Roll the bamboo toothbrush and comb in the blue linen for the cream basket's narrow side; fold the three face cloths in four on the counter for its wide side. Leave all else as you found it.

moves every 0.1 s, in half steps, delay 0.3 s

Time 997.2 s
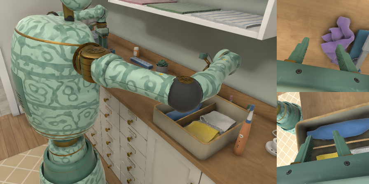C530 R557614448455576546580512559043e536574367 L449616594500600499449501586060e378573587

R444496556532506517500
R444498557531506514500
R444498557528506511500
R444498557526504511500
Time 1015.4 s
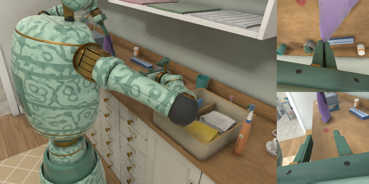C530 R516612490449514585586500552046e538589373 L460593584545589497490509599003e369571583

L520460471503528484500
L520464471505528485500
L521468467502528486500
L522470463500528487500
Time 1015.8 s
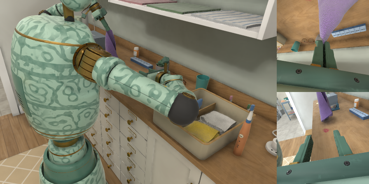C530 R516612490449514585586500552046e538589373 L464582579553584489512505599003e371570584

L526474460499528489500e532488512
L527474454501528492500
L530476453500528494500
L530480453498526493500
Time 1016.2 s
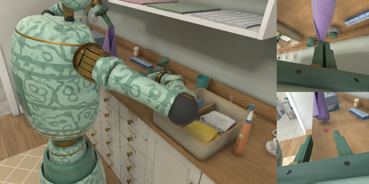C530 R516612490449514585586500552046e538589373 L469575571558579479533502594003e376569586

L530484453498526493500
L528488452499524491500
L527492454498522493500
L525496456498520493500
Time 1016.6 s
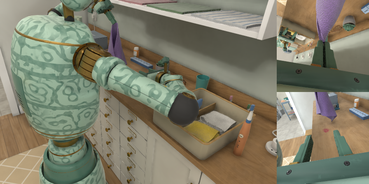C530 R516612490449514585586500552046e538589373 L476570561556576467551500586003e386568588

L524500457497518495500
L524502459497516497500
L523502461496514499500
L522502463497512497500
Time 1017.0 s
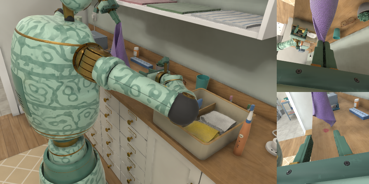C530 R516612490449514585586500552046e538589373 L481568552553573457564498577003e395568590

L522500465495512496500
L522500465494512498500
L522502465496510499500
L519502466499510497500
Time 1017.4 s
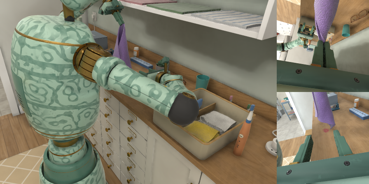C530 R516612490449514585586500552046e538589373 L487568543550571450572499569003e403569590

L517500466497510497500
L519500468496510499500
L519502468496510499500
L518502470497508497500
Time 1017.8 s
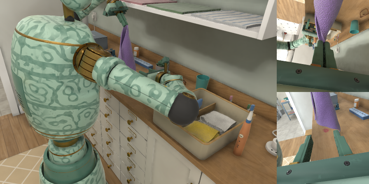C530 R516612490449514585586500552046e538589373 L492568536546569444577500563003e411570590

L511502480499504497500
L502500492500502500500
hold
hold
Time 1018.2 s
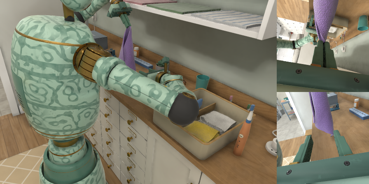C530 R516612490449514585586500552046e538589373 L496567529543567440581500558003e417570589

hold
hold
hold
hold
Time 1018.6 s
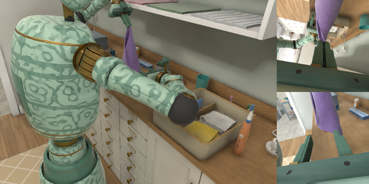C530 R516612490449514585586500552046e538589373 L496567529543567440581500558003e417570589

hold
hold
hold
hold
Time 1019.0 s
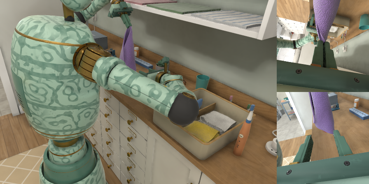C530 R516612490449514585586500552046e538589373 L496567529543567440581500558003e417570589

hold
hold
hold
hold
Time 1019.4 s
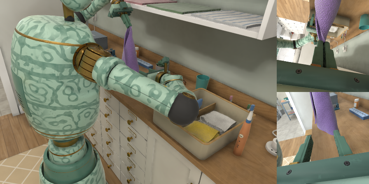C530 R516612490449514585586500552046e538589373 L496567529543567440581500558003e417570589

hold
hold
hold
hold
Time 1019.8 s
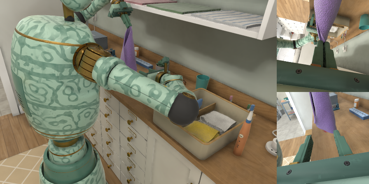C530 R516612490449514585586500552046e538589373 L496567529543567440581500558003e417570589

hold
hold
hold
hold
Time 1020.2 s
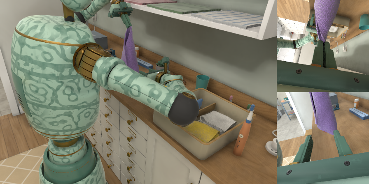C530 R516612490449514585586500552046e538589373 L496567529543567440581500558003e417570589

hold
hold
hold
hold
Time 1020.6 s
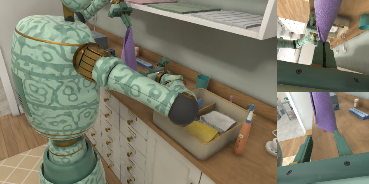C530 R516612490449514585586500552046e538589373 L496567529543567440581500558003e417570589

hold
hold
hold
hold
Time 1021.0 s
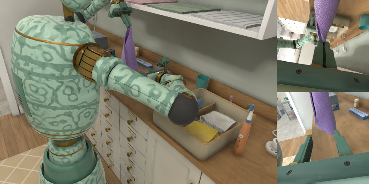C530 R516612490449514585586500552046e538589373 L496567529543567440581500558003e417570589

hold
hold
hold
hold
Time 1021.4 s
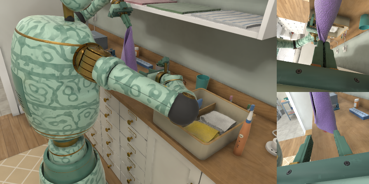C530 R516612490449514585586500552046e538589373 L496567529543567440581500558003e417570589

hold
hold
hold
hold
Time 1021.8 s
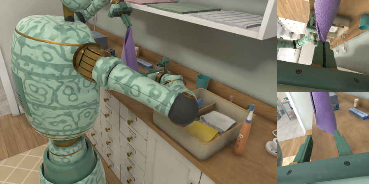C530 R516612490449514585586500552046e538589373 L496567529543567440581500558003e417570589

hold
hold
hold
hold
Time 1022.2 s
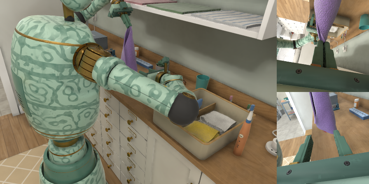C530 R516612490449514585586500552046e538589373 L496567529543567440581500558003e417570589

hold
hold
hold
hold
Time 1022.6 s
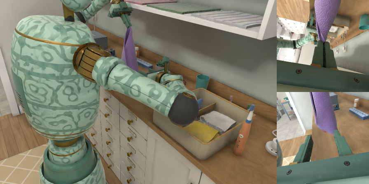C530 R516612490449514585586500552046e538589373 L496567529543567440581500558003e417570589

hold
hold
hold
hold
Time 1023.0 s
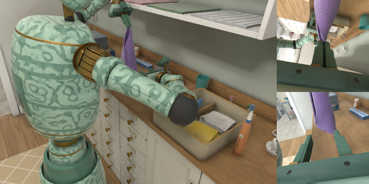C530 R516612490449514585586500552046e538589373 L496567529543567440581500558003e417570589

hold
hold
hold
hold
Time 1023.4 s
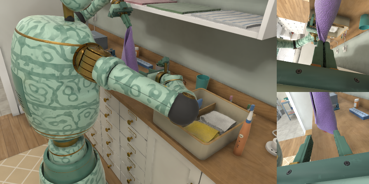C530 R516612490449514585586500552046e538589373 L496567529543567440581500558003e417570589

hold
hold
hold
hold
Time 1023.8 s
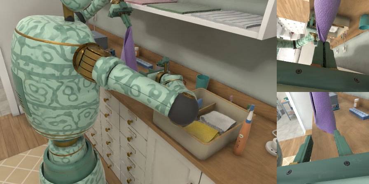C530 R516612490449514585586500552046e538589373 L496567529543567440581500558003e417570589

hold
hold
hold
hold
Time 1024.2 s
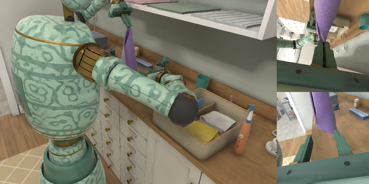C530 R516612490449514585586500552046e538589373 L496567529543567440581500558003e417570589

hold
hold
hold
hold
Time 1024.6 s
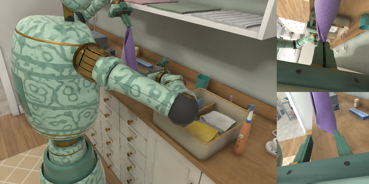C530 R516612490449514585586500552046e538589373 L496567529543567440581500558003e417570589

hold
hold
hold
hold
hold
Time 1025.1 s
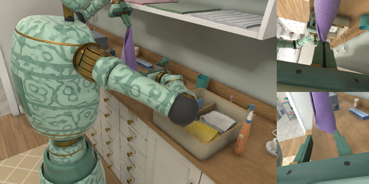C530 R516612490449514585586500552046e538589373 L496567529543567440581500558003e417570589

hold
R491494508502500501497
R480486517503498503500
R472480522505498504496
R468476527507498504492
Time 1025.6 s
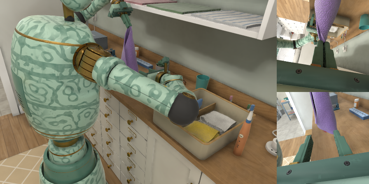C530 R516612490449514585586500552046e539589374 L496567529543567440581500558003e417570589

R464472533509498505500
R462468534509498505497
R462470532507498504500
R465474529507498504500
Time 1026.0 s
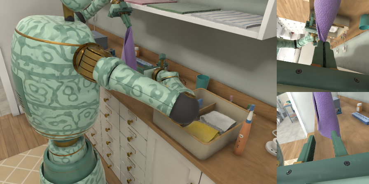C530 R511607495447510584585500553035e540590377 L496567529543567440581500558003e417570589

R471478524507498504500
R477482518
R488490511502500501500
R495498503502500501497
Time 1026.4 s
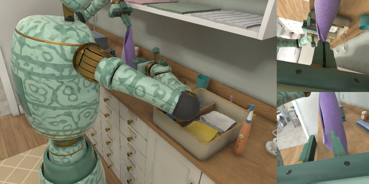C530 R503601502446503584584500554032e543593385 L496567529543567440581500558003e417570589

hold
hold
hold
hold
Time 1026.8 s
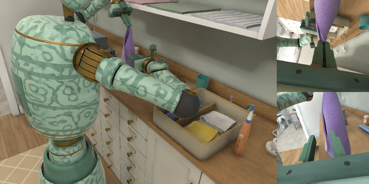C530 R500598505445501584584500555029e544595388 L496567529543567440581500558003e417570589

R500510500497500497500 L498504499
R499520497493502496500 L498506499
R498526499491502495500 L500508500
R496528499489502494500 L500508500
R496530499488502492500 L498510499e496492501
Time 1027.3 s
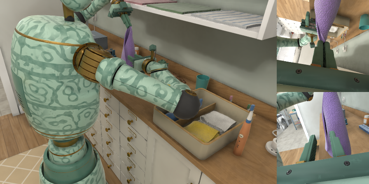C530 R500599505445502584584500555029e544594388 L496567529543567440581500558003e417570589

R496532501487504489500 L498510499
R493536502484504491500 L498510499
R491538501484502491497 L500510500
R489538501482502490497 L500512500
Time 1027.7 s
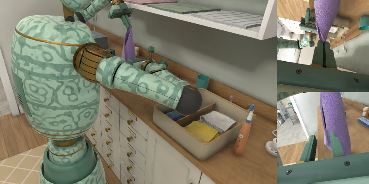C530 R499605505447512584585500553029e546588390 L496569529543567440581500558003e416570589

R489534503483504488500 L498512499
R487532506484504491500 L498510499
R487530506484502491500 L498510499
R487526506486502491500 L498510499
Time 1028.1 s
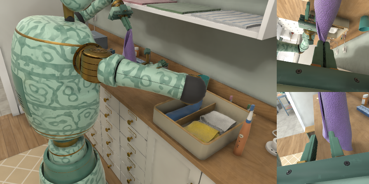C530 R497613505450526583586500551026e549578395 L496571529543567440581500558003e416572589

R487520506488502492500 L498508499
R489518507489502494500 L498506499
R492516506491502495500 L501506498
R495510503
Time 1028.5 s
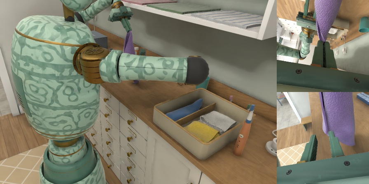C530 R495618507454537581587500550026e551568405 L496573529543567440581500558003e415572590

hold
L498502499
hold
hold
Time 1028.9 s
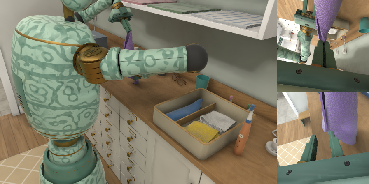C530 R493620508456542579587500549026e550564410 L496574529543567440581500558003e415573590

hold
hold
hold
hold
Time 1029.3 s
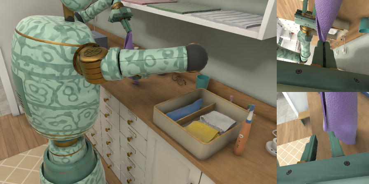C530 R493620508456542579587500549026e550564410 L496574529543567440581500558003e415573590

hold
R496506507
R491510514
R488512519
R486514523
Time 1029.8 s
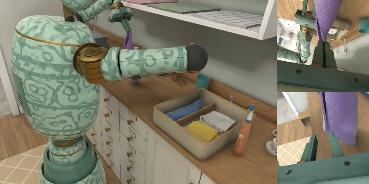C530 R493620508456542579587500549026e550564410 L496574529543567440581500558003e415573590

R483516526
R483518528
R483516526
R486516525
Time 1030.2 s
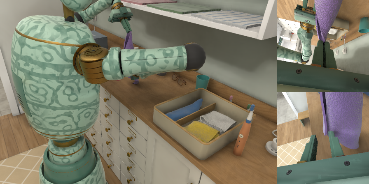C530 R490623513456542579587500549026e551566418 L496574529543567440581500558003e415573590

R489512520
R491510516
hold
R497504501
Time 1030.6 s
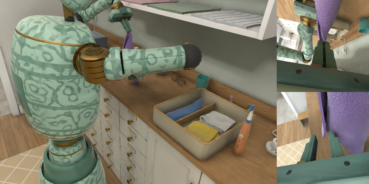C530 R487626519456542579587500549026e550568426 L496574529543567440581500558003e415573590

hold
hold
hold
hold
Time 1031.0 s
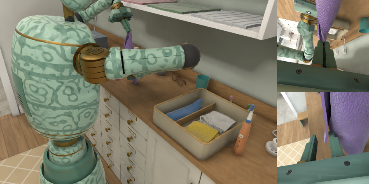C530 R486627520456542579587500549026e550569427 L496574529543567440581500558003e415573590

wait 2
R500502500500500500494
R501504503
R501504504500500500494
R499504504
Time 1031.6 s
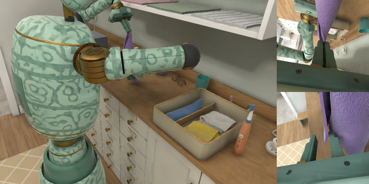C530 R486627520456542579587500549026e550569427 L496574529543567440581500558003e415573590

R499504502500500500494
hold
R501502498500500500497
hold
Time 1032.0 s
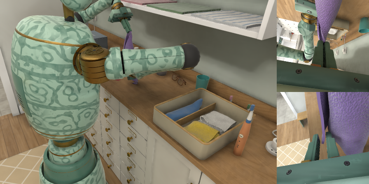C530 R486627521456543579587500549015e550569428 L496574529543567440581500558003e415573590

R500502500500500500497
hold
hold
R500502500500500500504
